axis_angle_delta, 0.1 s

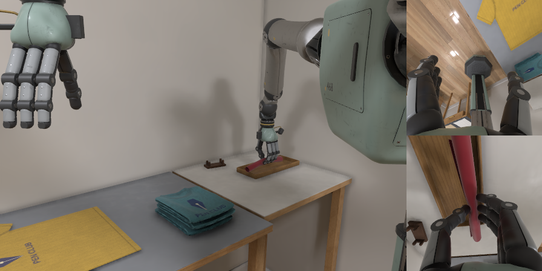R 144 -788 69, -1 0 -100, -64 77 1, 12, tips 0 -17 146, 23 13 147, 0 13 147, -23 14 147. L 604 125 440, 0 0 -100, 0 -100 0, 126, tips 0 76 145, 23 -74 147, 0 -74 147, -23 -74 147. Base. Camera 354 606 521, 5 -97 -24, -100 -5 0

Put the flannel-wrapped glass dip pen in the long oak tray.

right position: -1.8 -3.6 -0.2; rotation: 0.48 0.12 0.87 1.1; gripper: 0.0; thumb: 0.0 0.8 -0.3; index: 0.0 -0.5 -0.2; middle: 0.0 -0.4 -0.1; ring: 0.0 -0.4 -0.1
left position: 0.0 0.1 0.0
base: 0.0 0.0 0.0
